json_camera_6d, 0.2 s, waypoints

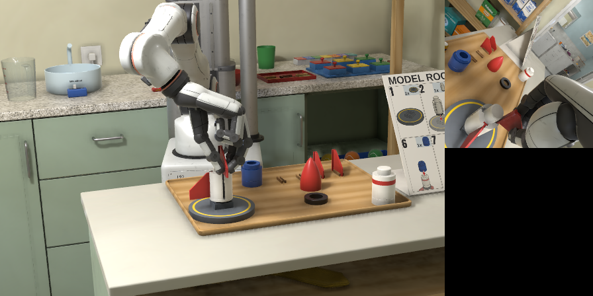R 5 35 1569, 16 98 14, 95 -19 25, 0, tips 22 57 176, 33 77 178, 10 77 177, -14 60 79, -31 60 72. Base. Camera 602, -3 -96 -28
{"arm": {"position": [0.005, 0.035, 1.569], "rotation": [-0.265, -0.091, 0.960, 0.951, -0.187, 0.245], "gripper": 0.000, "thumb": [0.022, 0.057, 0.176], "index": [0.033, 0.077, 0.178], "middle": [0.010, 0.077, 0.177], "ring": [-0.014, 0.060, 0.079], "little": [-0.031, 0.060, 0.072]}, "base": [0.000, 0.000, 0.000]}

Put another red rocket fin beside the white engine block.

{"arm": {"position": [0.006, 0.037, 1.570], "rotation": [-0.266, -0.091, 0.960, 0.951, -0.187, 0.246], "gripper": 0.000, "thumb": [0.024, 0.073, 0.171], "index": [0.032, 0.070, 0.175], "middle": [0.008, 0.069, 0.175], "ring": [-0.014, 0.061, 0.079], "little": [-0.031, 0.060, 0.072]}, "base": [0.000, 0.000, 0.000]}
